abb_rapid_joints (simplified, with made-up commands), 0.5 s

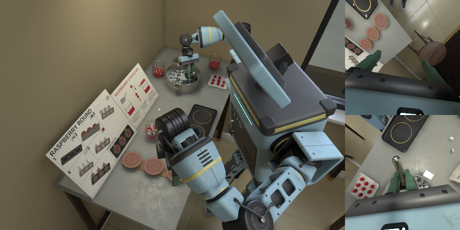R joints 101 120 -99 108 -65 91 -113, 157 -542 1006, -8 49 -87, 99 17 1, 15. L joints 115 35 -70 95 104 -116 65, 440 180 1249, 0 0 -100, 1 100 0, 110. Torso joints 499. Base. Camera 542 608 1970, -16 -66 -74, -98 22 1
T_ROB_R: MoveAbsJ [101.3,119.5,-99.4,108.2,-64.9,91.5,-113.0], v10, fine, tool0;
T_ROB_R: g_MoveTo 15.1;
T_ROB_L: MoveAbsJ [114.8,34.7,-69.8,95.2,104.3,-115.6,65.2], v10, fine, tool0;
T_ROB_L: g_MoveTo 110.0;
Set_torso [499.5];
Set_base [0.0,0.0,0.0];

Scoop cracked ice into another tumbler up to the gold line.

T_ROB_R: MoveAbsJ [100.9,117.3,-103.4,103.2,-64.2,89.2,-117.5], v60, fine, tool0;
T_ROB_R: g_MoveTo 0.0;
T_ROB_L: MoveAbsJ [114.7,34.7,-69.9,95.2,104.3,-115.5,65.2], v10, fine, tool0;
Set_base [-0.2,0.0,0.0];
